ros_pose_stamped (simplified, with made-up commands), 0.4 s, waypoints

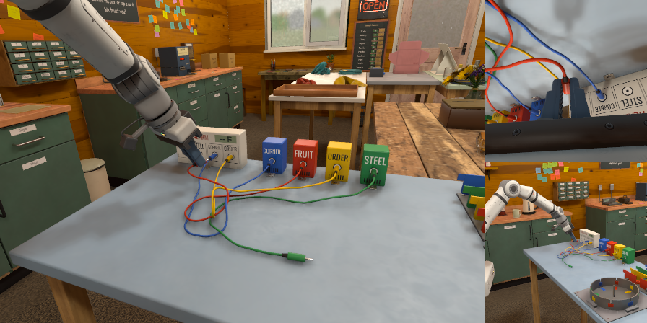R 710 291 70, 51 -7 -86, 12 99 0, 9. Camera 290 -189 312, 72 59 -37, 62 -78 -4
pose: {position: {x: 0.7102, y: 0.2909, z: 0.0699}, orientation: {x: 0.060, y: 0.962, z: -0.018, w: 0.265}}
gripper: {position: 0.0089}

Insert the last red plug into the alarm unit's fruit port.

pose: {position: {x: 0.7100, y: 0.3946, z: 0.0635}, orientation: {x: -0.082, y: 0.960, z: 0.023, w: 0.266}}
gripper: {position: 0.0000}
